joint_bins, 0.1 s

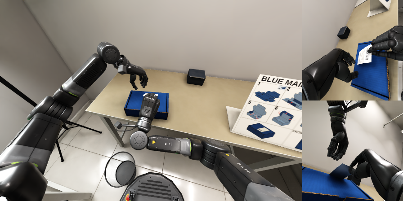R joints 50 3 -83 103 -62 -99 83, 493 59 940, 93 -9 -37, 35 -18 92, 0, tips 15 40 123, 17 53 125, 7 44 69, -10 41 61, -21 41 55. L joints 75 35 -48 92 78 -82 -9, 550 125 957, 0 0 -100, -56 83 0, 27, tips 15 -26 124, 21 -68 126, 4 -68 125, -12 -68 122, -28 -70 110. Torso joints 226. Base. Head 6 41. Camera 129 11 1312, 67 8 -74, 11 -99 -1

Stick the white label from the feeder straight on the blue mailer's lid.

125 128 126 127 126 128 130 0 128 128 128 128 128 128 128 128 128 128 128 128 128 128 128 126 125 126 130 122 131 135 72 128 128 128 128 128 128 128 128 128 128 128 128 128 128 128 128 128 128 128 128 128
